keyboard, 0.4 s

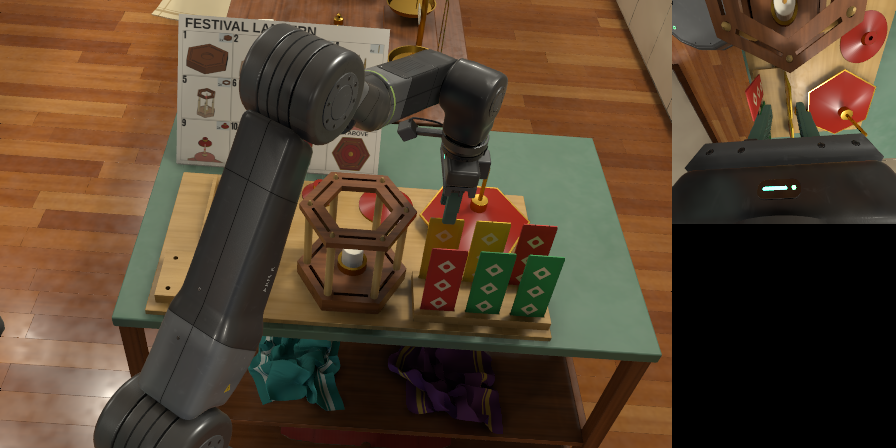R 230 828 874, -1 100 -1, 4 1 100, 34. Base. Camera 1039, 4 71 71, 100 -6 0

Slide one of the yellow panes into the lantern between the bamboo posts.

> d3 f8 w1
